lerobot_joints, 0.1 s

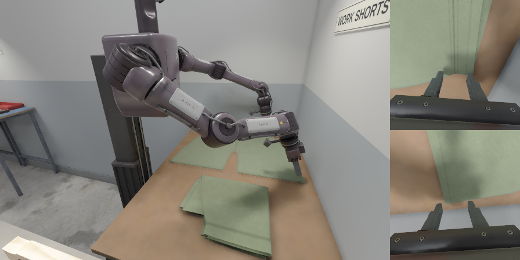R joints 50 -3 -50 47 -43 -64 96, 643 16 53, 37 -7 -93, 17 99 0, 50. L joints 70 48 -93 50 -52 3 84, 613 439 37, 26 -4 -97, 17 99 0, 46. Torso joints 829. Base. Camera 330 -688 538, -16 90 -40, 99 16 -4
{"right_j1.pos": 50.2, "right_j2.pos": -2.5, "right_j3.pos": -50.3, "right_j4.pos": 46.9, "right_j5.pos": -43.0, "right_j6.pos": -64.0, "right_j7.pos": 95.6, "right_grip.pos": 45, "left_j1.pos": 69.6, "left_j2.pos": 48.3, "left_j3.pos": -92.9, "left_j4.pos": 50.4, "left_j5.pos": -52.1, "left_j6.pos": 2.6, "left_j7.pos": 83.6, "left_grip.pos": 41, "t1.pos": 828.8, "forward.pos": 0.0, "left.pos": 0.0, "turn_left.pos": 0.0}

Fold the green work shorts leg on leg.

{"right_j1.pos": 52.0, "right_j2.pos": -4.7, "right_j3.pos": -51.9, "right_j4.pos": 40.5, "right_j5.pos": -39.6, "right_j6.pos": -60.4, "right_j7.pos": 92.5, "right_grip.pos": 42, "left_j1.pos": 69.2, "left_j2.pos": 48.4, "left_j3.pos": -92.8, "left_j4.pos": 50.4, "left_j5.pos": -51.8, "left_j6.pos": 2.6, "left_j7.pos": 83.5, "left_grip.pos": 41, "t1.pos": 828.8, "forward.pos": 0.0, "left.pos": 0.0, "turn_left.pos": 0.0}
